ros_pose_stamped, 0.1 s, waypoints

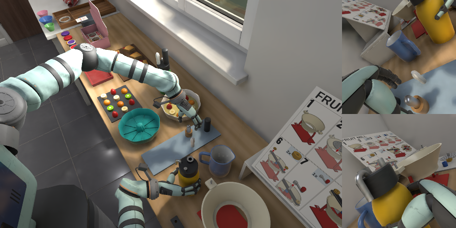R 486 126 896, 79 57 -24, 58 -81 0, 60, tips 13 4 104, 17 76 105, 3 77 105. L 541 343 886, 0 -1 -100, -71 70 0, 62, tips 13 -1 105, 17 -76 106, 3 -75 105. Base. Camera 407 -190 1594, 8 65 -76, 98 -21 -7
right_pose: {position: {x: 0.4855, y: 0.1260, z: 0.8959}, orientation: {x: -0.751, y: -0.242, z: -0.585, w: 0.188}}
right_gripper: {position: 0.0600}
right_thumb: {thumb_x: 0.0129, thumb_y: 0.0041, thumb_z: 0.1042}
right_index: {index_x: 0.0170, index_y: 0.0760, index_z: 0.1050}
right_middle: {middle_x: 0.0031, middle_y: 0.0775, middle_z: 0.1049}
left_pose: {position: {x: 0.5414, y: 0.3427, z: 0.8855}, orientation: {x: 0.385, y: -0.923, z: 0.003, w: 0.002}}
left_gripper: {position: 0.0616}
left_thumb: {thumb_x: 0.0127, thumb_y: -0.0012, thumb_z: 0.1051}
left_index: {index_x: 0.0175, index_y: -0.0757, index_z: 0.1055}
left_middle: {middle_x: 0.0032, middle_y: -0.0751, middle_z: 0.1054}
base: {forward: 0.0000, left: 0.0000, turn_left: 0.000}

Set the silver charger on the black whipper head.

right_pose: {position: {x: 0.4857, y: 0.1261, z: 0.8959}, orientation: {x: -0.752, y: -0.241, z: -0.583, w: 0.189}}
right_gripper: {position: 0.0453}
right_thumb: {thumb_x: 0.0166, thumb_y: 0.0461, thumb_z: 0.0943}
right_index: {index_x: 0.0164, index_y: 0.0477, index_z: 0.1022}
right_middle: {middle_x: 0.0034, middle_y: 0.0625, middle_z: 0.1034}
left_pose: {position: {x: 0.5417, y: 0.3434, z: 0.8714}, orientation: {x: 0.383, y: -0.924, z: -0.001, w: 0.001}}
left_gripper: {position: 0.0481}
left_thumb: {thumb_x: 0.0126, thumb_y: -0.0086, thumb_z: 0.1050}
left_index: {index_x: 0.0175, index_y: -0.0681, index_z: 0.1055}
left_middle: {middle_x: 0.0032, middle_y: -0.0669, middle_z: 0.1053}
base: {forward: -0.0001, left: 0.0004, turn_left: -0.001}
